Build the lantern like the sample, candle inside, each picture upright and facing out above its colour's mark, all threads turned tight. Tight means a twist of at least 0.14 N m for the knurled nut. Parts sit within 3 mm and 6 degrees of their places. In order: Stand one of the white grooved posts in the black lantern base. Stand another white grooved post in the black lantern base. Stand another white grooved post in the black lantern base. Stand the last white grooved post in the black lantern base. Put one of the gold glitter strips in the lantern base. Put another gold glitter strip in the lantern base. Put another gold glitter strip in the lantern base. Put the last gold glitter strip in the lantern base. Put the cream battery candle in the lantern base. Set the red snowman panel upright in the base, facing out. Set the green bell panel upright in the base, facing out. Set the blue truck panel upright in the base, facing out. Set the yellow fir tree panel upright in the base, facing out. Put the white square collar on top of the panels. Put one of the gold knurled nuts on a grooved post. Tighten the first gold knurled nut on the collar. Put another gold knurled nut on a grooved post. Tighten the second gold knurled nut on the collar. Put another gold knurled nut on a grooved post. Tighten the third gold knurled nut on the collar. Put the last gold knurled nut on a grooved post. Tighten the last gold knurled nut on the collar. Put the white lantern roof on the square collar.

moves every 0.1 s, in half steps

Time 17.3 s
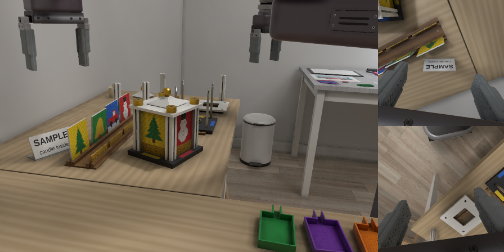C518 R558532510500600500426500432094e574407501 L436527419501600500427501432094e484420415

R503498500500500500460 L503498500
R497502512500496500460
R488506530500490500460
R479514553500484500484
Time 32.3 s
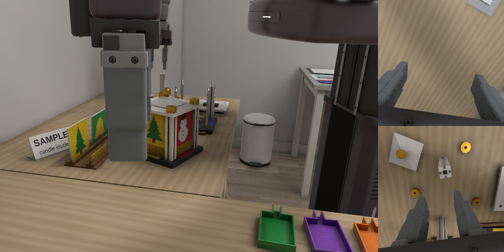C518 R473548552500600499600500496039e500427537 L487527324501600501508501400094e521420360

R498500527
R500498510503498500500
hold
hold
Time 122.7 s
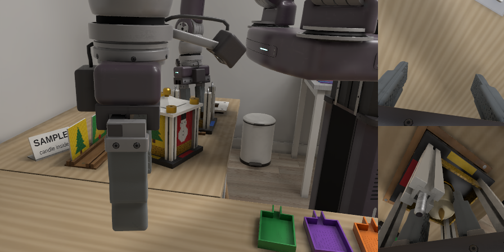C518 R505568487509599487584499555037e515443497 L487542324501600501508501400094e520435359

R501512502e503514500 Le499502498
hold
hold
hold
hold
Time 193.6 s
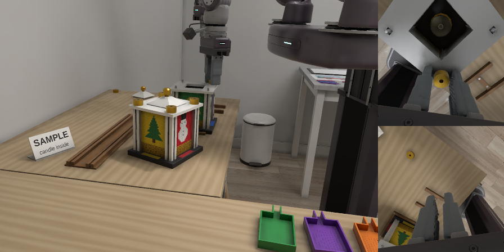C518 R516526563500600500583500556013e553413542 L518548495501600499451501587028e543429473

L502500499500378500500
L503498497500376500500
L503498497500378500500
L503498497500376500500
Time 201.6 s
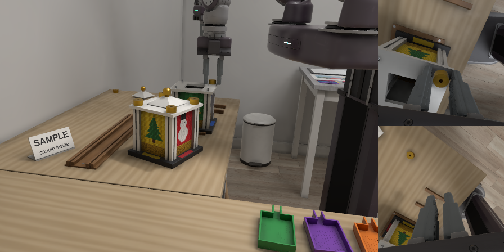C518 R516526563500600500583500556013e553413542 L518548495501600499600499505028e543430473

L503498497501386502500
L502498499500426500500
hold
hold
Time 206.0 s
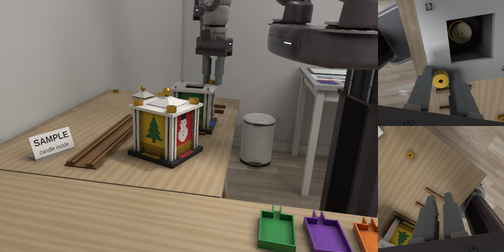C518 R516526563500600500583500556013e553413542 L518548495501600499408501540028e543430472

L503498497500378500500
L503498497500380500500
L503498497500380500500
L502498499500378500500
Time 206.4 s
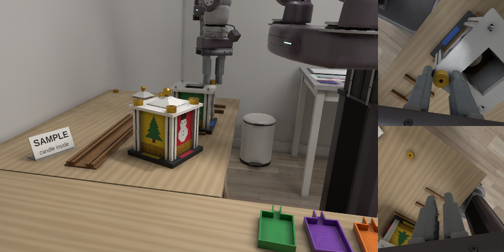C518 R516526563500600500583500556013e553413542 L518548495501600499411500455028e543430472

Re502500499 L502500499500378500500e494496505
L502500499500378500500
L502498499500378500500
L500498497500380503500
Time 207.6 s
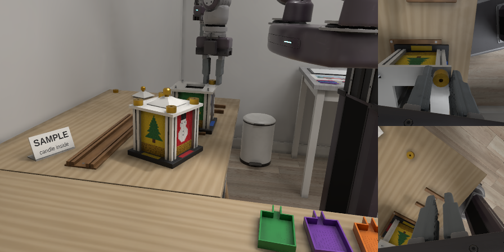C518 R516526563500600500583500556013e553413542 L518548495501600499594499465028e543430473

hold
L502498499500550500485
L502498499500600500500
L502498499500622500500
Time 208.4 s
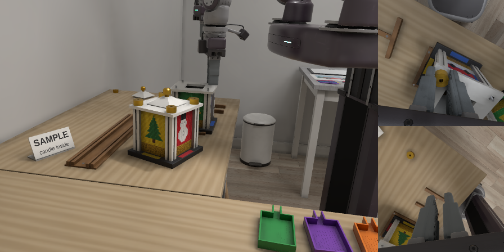C518 R516526563500600500583500556013e553413542 L518548495501600499509499400020e543430473

L502498499500624500500
L502498499500624500500
L502498499500624500500
L503498497502622499500
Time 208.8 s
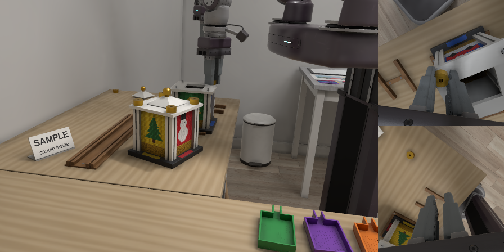C518 R516526563500600500583500556013e553413542 L518548496500600499428500431020e543430473

L502498496502622499500
L500498497500622500500
L502498499500624500500
L502498499500622500500
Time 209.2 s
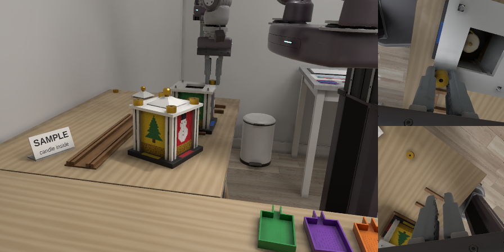C518 R516526563500600500583500556013e553413542 L518548495500600499403501524020e543430473

L502498499500616500500
L502498499500576500500
hold
hold
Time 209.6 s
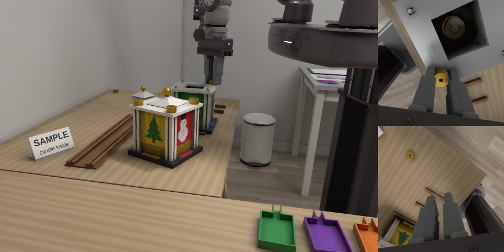C518 R516526563500600500583500556013e553413542 L519548495501600499429501570020e543430473

L499498498
L499498498500506500500
L499498498500528500500
L499498498500546500500
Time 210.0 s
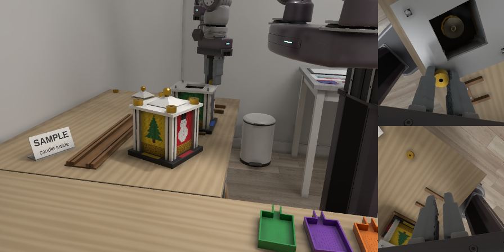C518 R516526563500600500583500556013e553413542 L518548495501600499435501576021e543430473

L500498500500536500500
hold
L502498499
hold
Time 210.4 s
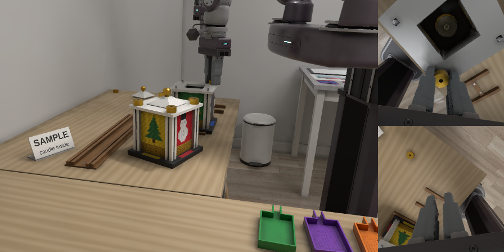C518 R516526563500600500583500556013e553413542 L518548495501600499447501585021e543430473

L502498499500502500511
hold
hold
hold
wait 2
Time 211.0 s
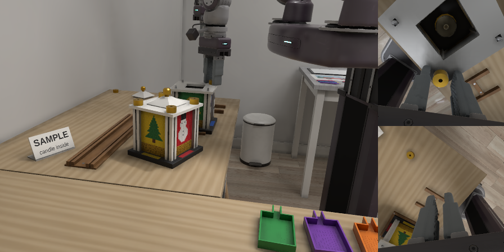C518 R516526563500600500583500556013e553413542 L518548496501600499448502585032e543430473

hold
R492516499500498500525e493520503 L503474497e516488485
R479536499500496500500 L502452490500498500500
R466558499500494500500 L505446458500494500500
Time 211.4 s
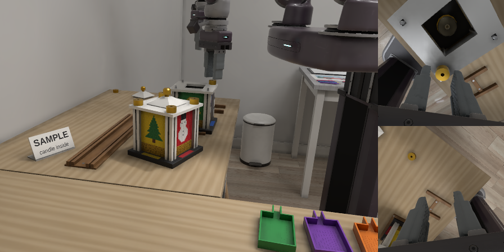C518 R512532563500600500582500557038e550417543 L518542494501600499447501585032e546427470

R454572501501492502500 L507456423500488500500
R449584500501492502500 L510472400500484500500
R448584499501492502500 L510480392500482500500
R449584500501492502500 L512486388500484500500
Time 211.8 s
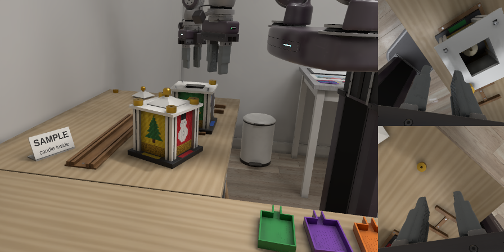C518 R502549563501600500579499562038e535429548 L520536474501600500438500578032e549419457

R450582502501492502500 L514486389500484500500
R452580500500492503500 L514486389497482500500
R456572499500492503500 L514486389497482500500
R467554501501494502500 L512486388497484500500
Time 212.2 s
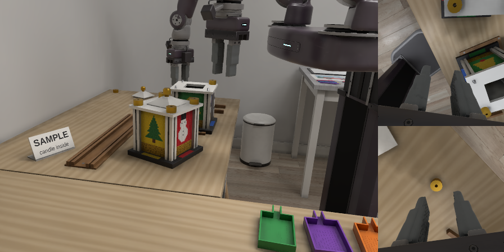C518 R492566564501600499575499566038e523445551 L522534451501600501429500570032e552414444

R480534501501496502500 L512486388497484500500
R492514499 L514486386497482500500
L514486386498482501500
R500498500 L514486386497482500500
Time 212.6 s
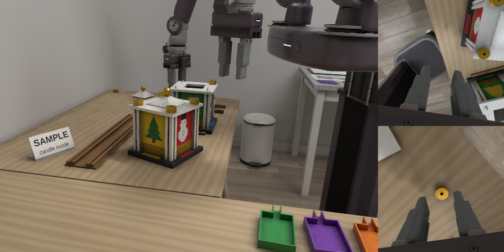C518 R490569564501600500574500567038e520449552 L524531431500600501422499562032e556412432

L512486388497482500500
L511486389497484500500
R502498499 L511486389497484500500
L512486390496484501500
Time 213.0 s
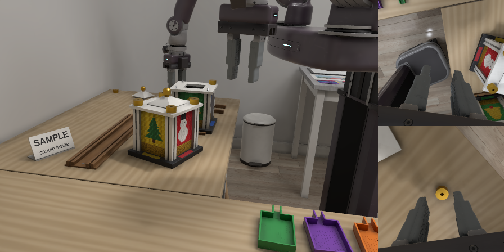C518 R490569564501600500574500567038e520450552 L526528406500600502414499551032e558411422

L513486398496484501500
L511490422497488500500
L507492448497492500500
L504496473
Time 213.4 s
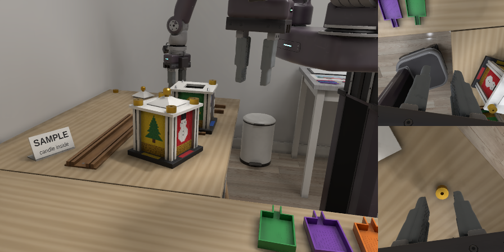C518 R490569564501600500574500567038e520449552 L527526392499600501410499544032e560412415

L502498490499498498500
hold
hold
hold
hold
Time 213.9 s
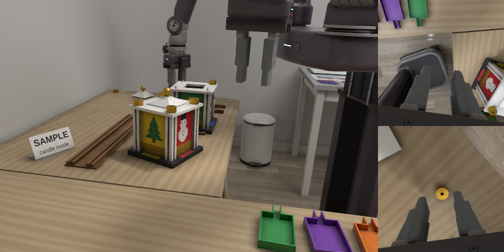C518 R490569564501600500574500567038e520449552 L527526391500600500410500544032e559412415

hold
R501498502 L501500502
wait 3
R503512500
R504526502500498503500
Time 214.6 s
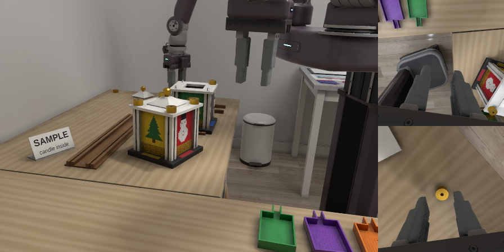C518 R490570564501600500574500567038e520450552 L527527391500600501410500544032e559412415

R504534502
R503536500
R504530499
R502518499
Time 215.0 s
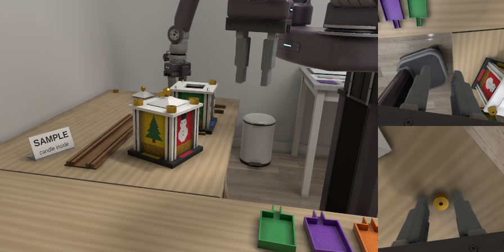C518 R490576564500600500574501568038e518456553 L527527391500600500410500544032e559412415

hold
R503500500
hold
hold
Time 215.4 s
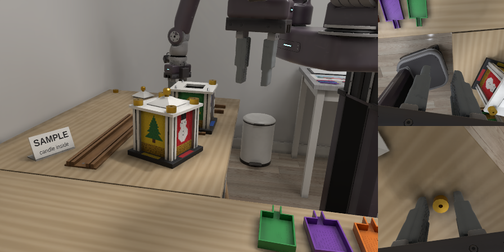C518 R490578564499600500574501568038e518457553 L527527391500600501410500544032e559412415

R500498500500500500462
hold
hold
hold
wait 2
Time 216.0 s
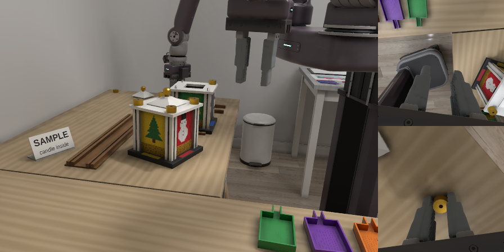C518 R490578564500600500574501568021e518457553 L527527391500600500410500544032e559412415

R503474495500498500500
R507448484500494500500
R516430456500482500500
R525426429500468500500
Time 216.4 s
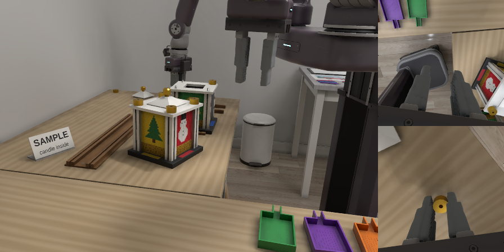C518 R491570560499600500569501572021e520449550 L527526392500600500410500544032e559412415

R528426413500462500500
R529430408499460498500
R529432408499458498500
R529432408499458498500
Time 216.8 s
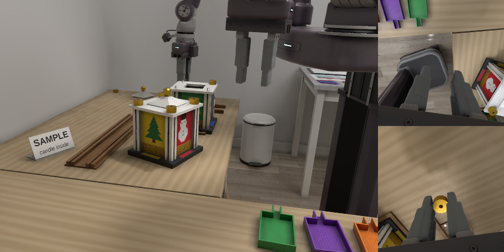C518 R497555542499600501546500589021e528434536 L527527391500600500410500544032e559412415

R530436407497458497500
R530440404497458497500 L503498500
R532450400497458500500
R534462396497458500500
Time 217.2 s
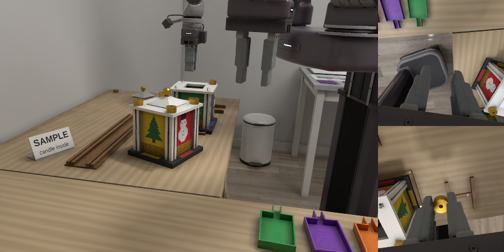C518 R503543522499600501518500598021e537424524 L527527391500600500410500544032e559412415

R534478393499458498500
R535490387499456498500
R535500387496458498500
R535506387496460498500
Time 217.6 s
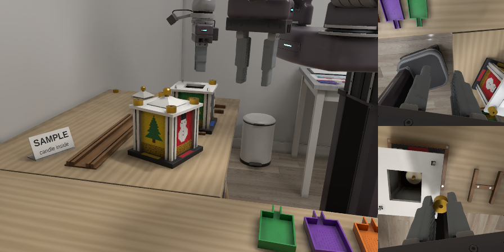C518 R509540502499600501490499600021e542422513 L527527391500600500410500544032e559412415

R535508390496460498500
R533508397497462500500
R527506422497470500500
R519502447497480500500
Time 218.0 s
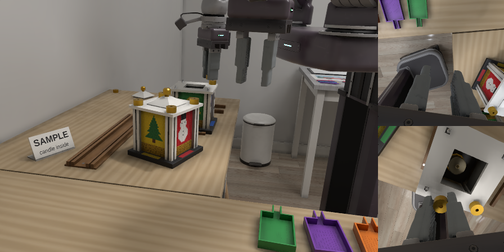C518 R515542480500600501464499593021e544425501 L527527391500600500410500544032e559412415

R510500474
hold
R501500502
hold
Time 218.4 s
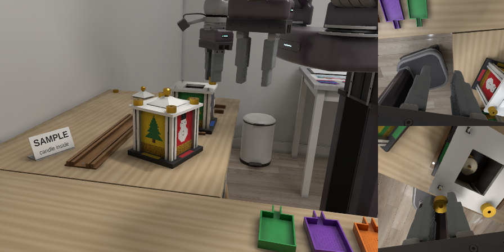C518 R517542475500600499458501591021e545425499 L527527391500600501410500544032e559412415

hold
hold
hold
R500498503
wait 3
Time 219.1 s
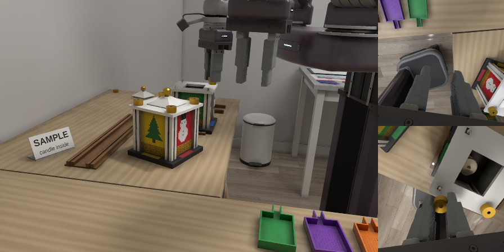C518 R516542475500600499458501591021e545425499 L527527391500600501410500544032e559412415

R494508499500498500500
R489518496
R488522494
R490520498
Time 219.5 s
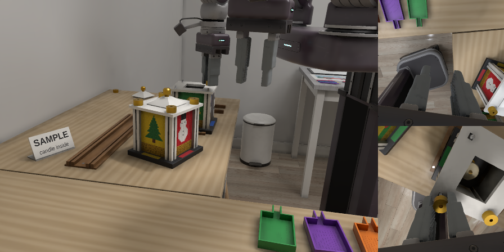C518 R514545474500600500458500591021e542428498 L527527391500600501410500544032e559412415

R496514501
R501508502
R501504502
hold
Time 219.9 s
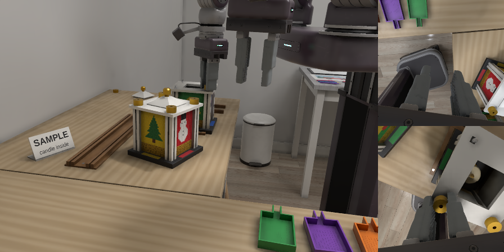C518 R514548474500600500458500591021e541430497 L527527391500600501410500544032e559412415

hold
R501500502500550500500
R501500502500600500500
R501500502500622500500
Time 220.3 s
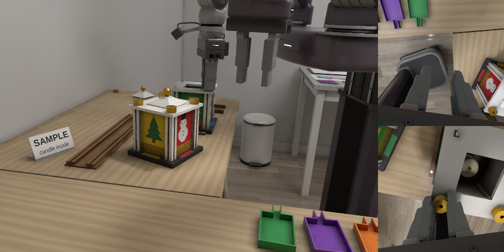C518 R514548474500600500491500600021e541430497 L527527391500600501410500544032e559412415

R501500502500622500500
R501500502500622500500
R501500502500622500500
R501500502499622498500
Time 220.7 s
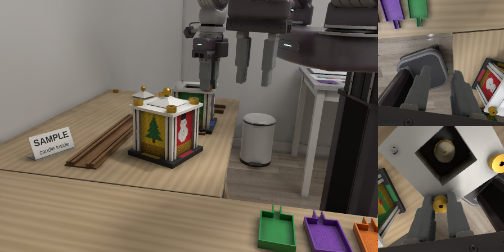C518 R514548474500600500572500570021e541430497 L527527391500600501410500544032e559412415

R501500502499622498500
R501500502500624500500
R501500502500622500500
R501500502499622498500
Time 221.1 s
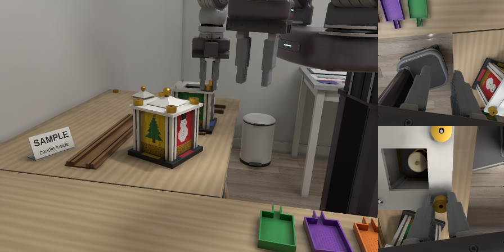C518 R514548474500600500599500488021e541430496 L527527391500600501410500544032e559412415

R501500502499622498500
R501500502499624498500
R501500502499622498500
R501500502499622498500
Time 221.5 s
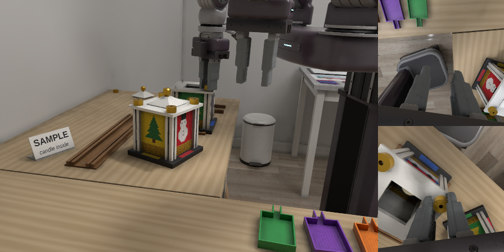C518 R514548474500600500554500416021e540430496 L527527391500600501410500544032e559412415

R501500502499624498500
R501500502499622498500
R501500502500622500500
R501500502500624500500e504506502 Le499500498
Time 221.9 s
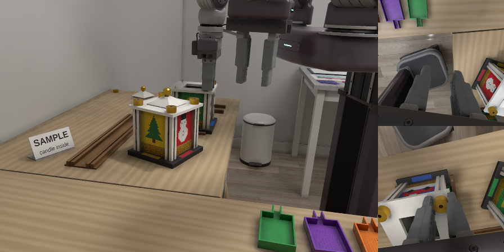C518 R514548474500600500468500405021e540429496 L527527391500600501410500544032e559412415

R501500502500622500500
R501500502500622500500
R501500502500622500500
R501500502500624500500
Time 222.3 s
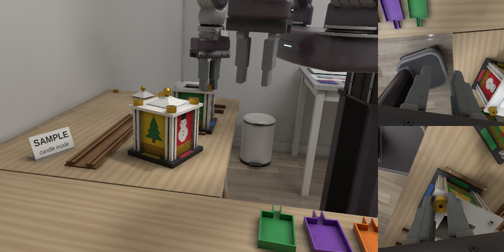C518 R514548474500600500406500465021e541430497 L527527391500600501410500544032e559412415

R501500502500624500500
R501500502500622500500
R500500500500612500500
R500500500500572500500
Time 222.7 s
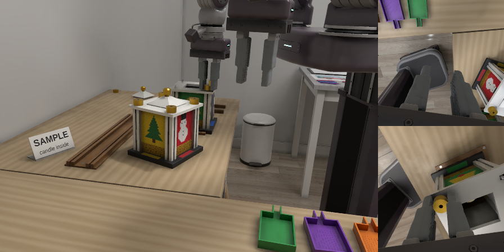C518 R514548474500600500409500541021e541430497 L527527391500600501410500544032e559412415

R501500502500528500500
hold
hold
R501500502500450500510
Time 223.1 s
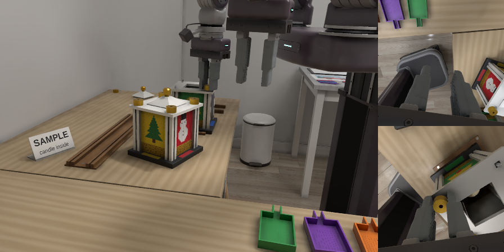C518 R514548474500600500420500560021e541430497 L527527391500600501410500544032e559412415

R501500502500402500507
R501500502500380500500
R501498502500376500500
R501498502499376498500
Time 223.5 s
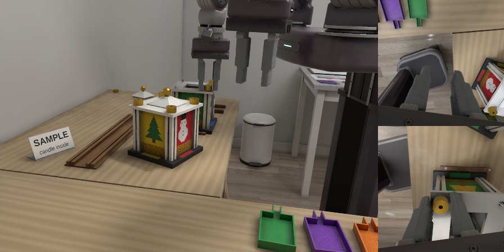C518 R513548474500600500401500485028e540430496 L527527391500600501410500544032e559412415

R503498503499376498500
R501498502498376501500
R501498502498378501500
R503500503500378500500
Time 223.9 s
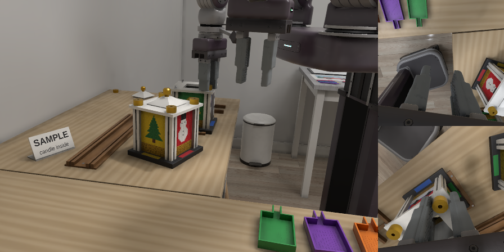C518 R513548474500600500440500420028e540430497 L527527391500600501410500544032e559412415

R503500503500378500500
R501498502500378500500
R501498502500376500500
R501498502500376500500
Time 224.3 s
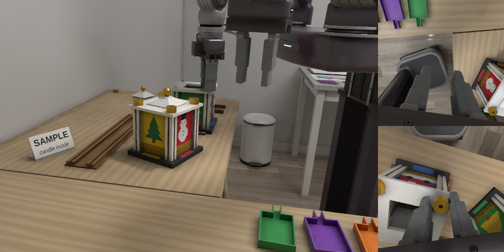C518 R514548474501600500536500407028e540430496 L527527391500600501410500544032e559412415

R501498502498378501500
R501498502498378501500
R503498503500378500500
R503500503501378502500
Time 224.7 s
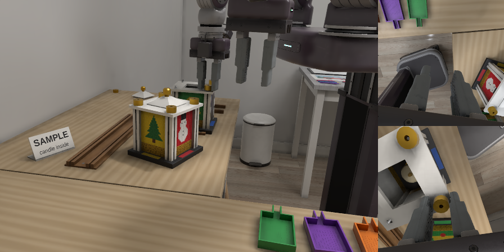C518 R514548474501600500595499469028e540430496 L527527391500600501410500544032e559412415

R501500502498376501500
R501498502500378500500
R501498502500376500500
R501498502498376501500
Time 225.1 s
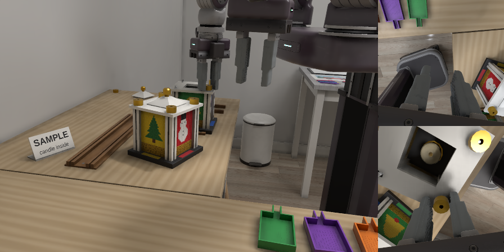C518 R514548474501600500583499555028e540430496 L527527391500600501410500544032e559412415

R501498502498378501500
R503498503498378501500
R503498503500376500500
R501498502501378502500
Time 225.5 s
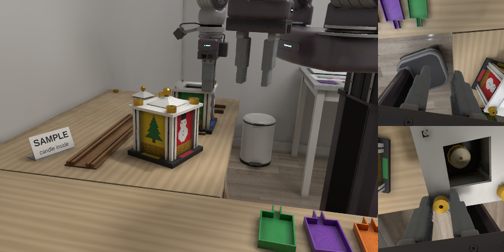C518 R514548474501600500509500600028e540430497 L527527391500600501410500544032e559412415

R501500502498386501500
R501500502498426501500
hold
R501498502500496500500
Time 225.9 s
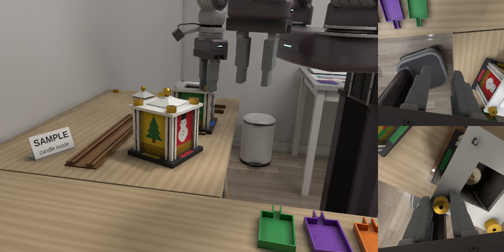C518 R513548474500600500456500590028e540430496 L527527391500600501410500544032e559412415

hold
hold
R503498503500550500487
R503498503500600500500
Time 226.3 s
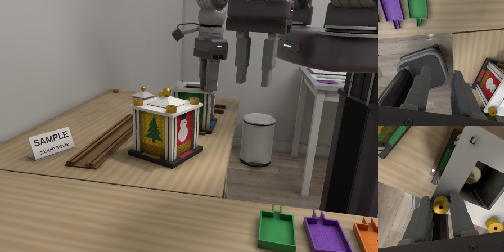C518 R513548474500600500468500595021e540430496 L527527391500600501410500544032e559412415

R501498502500620500500e505504503 Le499500498
R501498502500622500500
R501498502500624500492
R501498502500624500500
